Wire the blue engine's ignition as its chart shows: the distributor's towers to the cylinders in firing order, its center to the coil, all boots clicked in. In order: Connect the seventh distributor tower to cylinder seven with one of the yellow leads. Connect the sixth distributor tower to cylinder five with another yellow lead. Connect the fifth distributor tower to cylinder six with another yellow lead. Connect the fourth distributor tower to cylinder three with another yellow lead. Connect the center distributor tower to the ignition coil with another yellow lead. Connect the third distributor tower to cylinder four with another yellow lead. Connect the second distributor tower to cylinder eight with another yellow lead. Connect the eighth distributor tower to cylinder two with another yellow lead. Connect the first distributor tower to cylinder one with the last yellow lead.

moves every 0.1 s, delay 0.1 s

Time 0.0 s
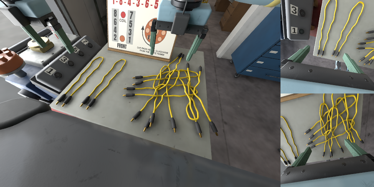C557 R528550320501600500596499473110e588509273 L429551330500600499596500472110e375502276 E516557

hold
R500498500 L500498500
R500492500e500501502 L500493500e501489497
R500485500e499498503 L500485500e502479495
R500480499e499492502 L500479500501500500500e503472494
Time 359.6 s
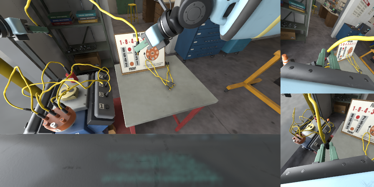C551 R500547345437566540554501584015e605509292 L386545386533537587594481472014e366554266 E500552

B483536487
B482537487
B482538487
B482539487
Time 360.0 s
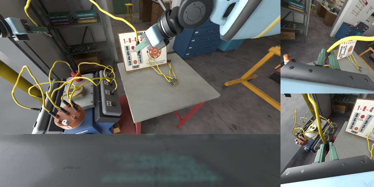C551 R500547345437566540554501584015e605509292 L386545386533537587594481472014e366554266 E500552

B482540487
B481540487
B481541486
B481541486
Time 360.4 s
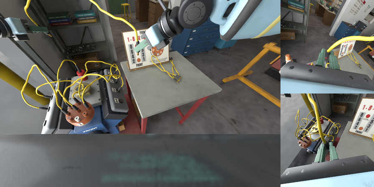C551 R500547345437566540554501584015e605509291 L386545386533537587594481472014e366554266 E500552

B481541486
B480541486
B480541486
B480542486
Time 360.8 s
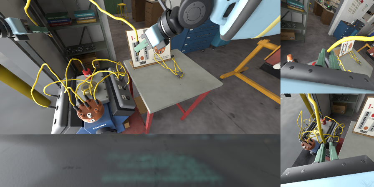C551 R500547345437566540554501584015e605509291 L386545386533537587594481472014e366554266 E500552

B481542486
B481542486
B481541486
B481541486
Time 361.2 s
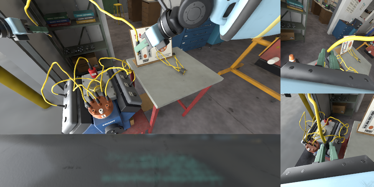C551 R500547345437566540554501584015e605509292 L386545386533537587594481472014e367554266 E500552

B481540487
B481540487
B482539487
B482539486
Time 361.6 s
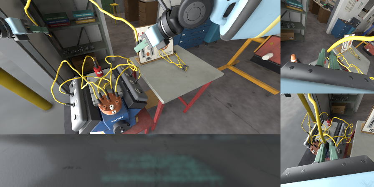C551 R500547345437566540554501584015e605509292 L386545386533537587594481472014e367554266 E500552

B482538487
B482537488
B483536488
B484535488
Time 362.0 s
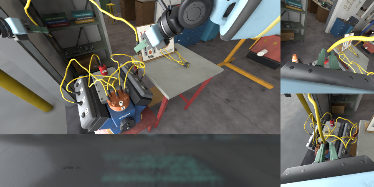C551 R500547345437566540554501584015e605509292 L386545386533537587594481472014e367554266 E500552

B484534488
B484533489
B485532489
B485531490
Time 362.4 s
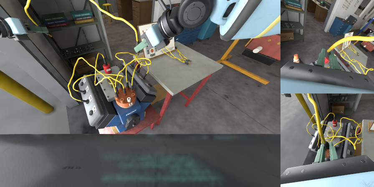C551 R500547345437566540554501584015e605509291 L386545386533537587594481472014e367554266 E500552

B486530490
B487528490
B488526491
B488525492
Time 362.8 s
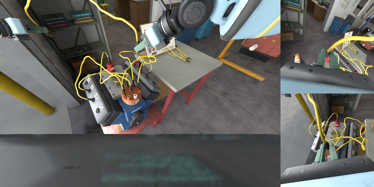C551 R500547345437566540554501584015e606509292 L386545386533536587594481472014e367554267 E500552

B488524492
B489522492
B490520493
B491519494
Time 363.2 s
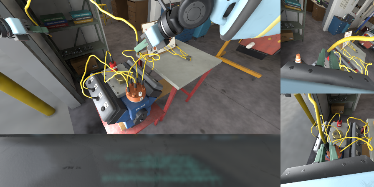C551 R500547345437566540554501584015e605509292 L386545386533536587594481472014e367554267 E500552

B492517494
B493515495
B494514495
B494512496
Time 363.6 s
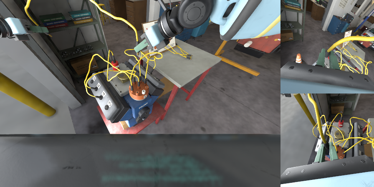C551 R500547345437566540554501584015e605509292 L386545386533537587594481472014e367554266 E500552

B495510497
B496508497
B497507498
B498505498
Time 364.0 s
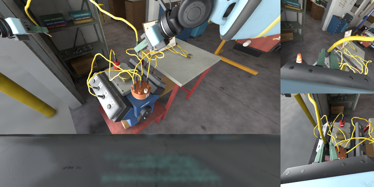C551 R500547345437566540554501584015e605509292 L386545386533536587594481472014e367554267 E500552

hold
hold
hold
R501505500 L501508500500500499500
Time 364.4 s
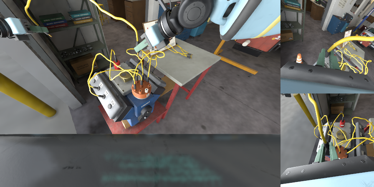C551 R500547345437566540554501584015e605509292 L386545386533536587594481472014e367554266 E500552

R501510500 L500519500501499497500
R501520501 L499535501502499495500
R502528502 L500547501502499494500
R504536502e502511504 L500556502502498493500
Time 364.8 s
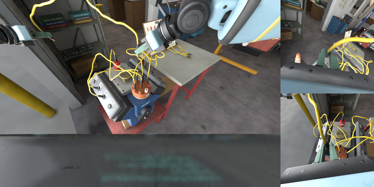C551 R500552345437566540554501584015e606511292 L386553386534534588593477473014e366557264 E500552

R504540502 L500557502503498492500
R504542501500501500500 L500557501503498492500
R504544502 L500559501503498493500
R504542502e500520507 L500558502503498493500
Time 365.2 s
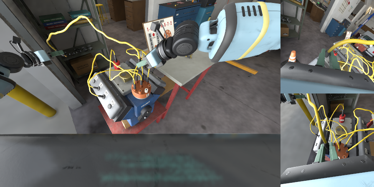C551 R502569346437566540554501584015e606517295 L386578386535527590591468474014e367568260 E500552

R504542502501500500500e500521507 L500559502503498492500
R503539501 L500559501503497492500
R503536500500501500500 L500559501502497493500
R502529501500501500500 L501553503502498494500e533536509
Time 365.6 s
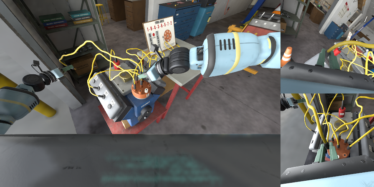C551 R503587347437566541554500584015e606527298 L387603386535519592588459475014e376587259 E500552

R501528500 L504550505502499494500e534528514
R501526500 L509542508501499496500e532520517
R501524500 L514533511500499498500e528512518
R501520500 L517526513e524506519
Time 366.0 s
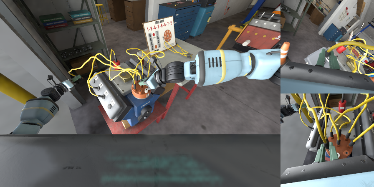C551 R504599347437566541555500584015e606536299 L388624388534514593585453476014e390600265 E500552

R500518500 L516524512e522503520
R500513500 L512517509500500500500e517500516
R500508500 L508510506
L504505502
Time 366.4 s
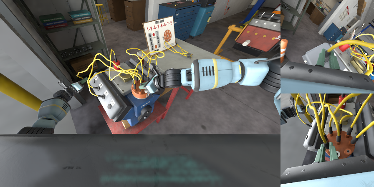C551 R504606347437566541555500584015e606542300 L395634393534514593585452476014e399602273 E500552

hold
L500500500
hold
hold
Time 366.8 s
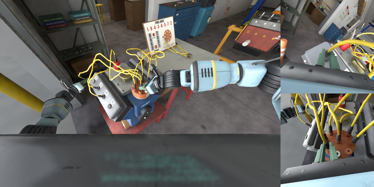C551 R504607347437566541555500583015e606543300 L396635394534514593585453477014e401602274 E500552

hold
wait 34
R498501500 L504504503499501500500
R496502500 L507507505
R496503500 L507507505
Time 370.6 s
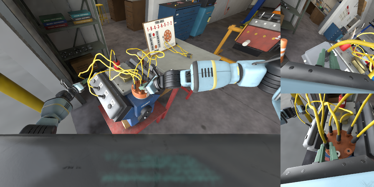C551 R503608347437566541555500584015e606543300 L396636394534514593585452476014e401601275 E500552

R499504500 L504505503499500501500
R500504499 L503503502
R500505499 L503503502
R500506500 L503504503
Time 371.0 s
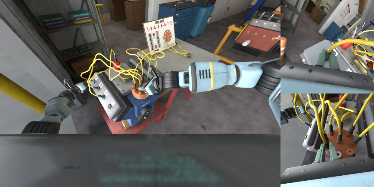C551 R503609347437566541555500583015e605545301 L399638396534516593585453477014e404600278 E500552

R500506500 L503504503
R501505500 L503503502
hold
hold
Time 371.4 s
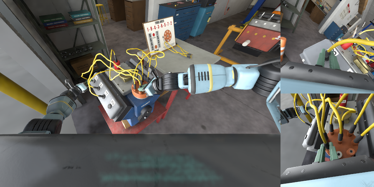C551 R502611347437566541555500584015e605547301 L399640397534516593585453476014e405599280 E500552

R501506500 L504505503
R501509500 L505507504
R501511500 L506508504
R501512500 L506509505
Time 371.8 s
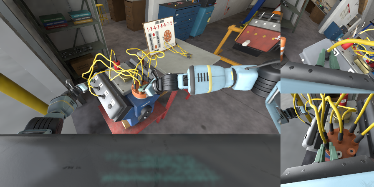C551 R502612347437565542555500584015e605548301 L400640397534515593585453476014e406598282 E500552

R501514500 L507511506
R501516500 L510512506e511480524
R501513500 L509510505e508486516
L509510505498500500500e506495508
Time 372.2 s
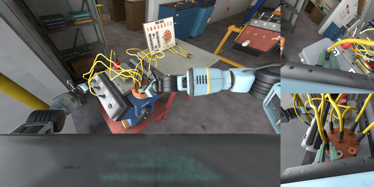C551 R502614348436564542555500583015e605551302 L401642399534514593585453476014e409592290 E500552

hold
hold
R501508500 L504507504e499514490
R501504501 L502504502e494524478
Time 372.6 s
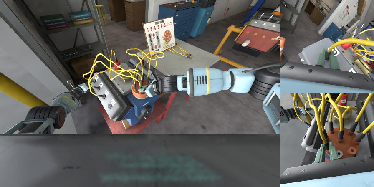C551 R502613349436564543555500583015e605551302 L401642399534513593585453476014e410591292 E500552

R501501501 L501501501e494519480
R501499501 L500499500
R502498500
hold
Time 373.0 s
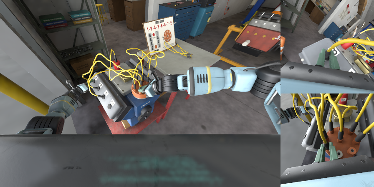C551 R502613347437566541555501584015e605549301 L401641397534515593585452476014e407598282 E500552

hold
R502499501500500499510 L501500500500500501510
R502500500500500500511 L502501501500500500518
R502501500 L502501501500500500500
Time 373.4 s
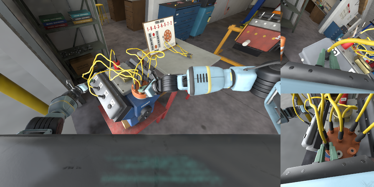C551 R502613347437566541555500584015e605549301 L401641397534515593585453476015e407598282 E500552

hold
L500503499
L499502498
R501499499 L497500494
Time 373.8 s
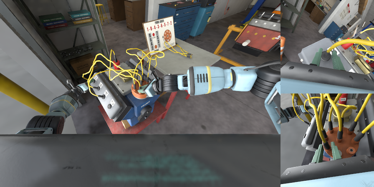C551 R503613347437566541555500584026e605549301 L401641398534515593585453476032e407598283 E500552

R502497498 L494498489
R505494497 L490495480
R507491495 L487492472
R509488494 L484488466499501502500
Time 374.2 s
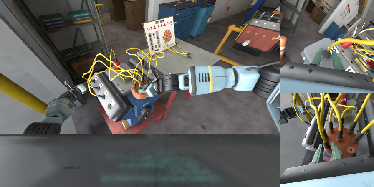C551 R503612346437566541555500584026e606548300 L399640393534516593585453477032e403603274 E500552

R510485493 L482483465499501503500
R511483493e511483493 L481479466498502505500
R510481493e510481493 L482475470498503506500e461482464
R509478495e510482492 L487468480498503507500e461472476
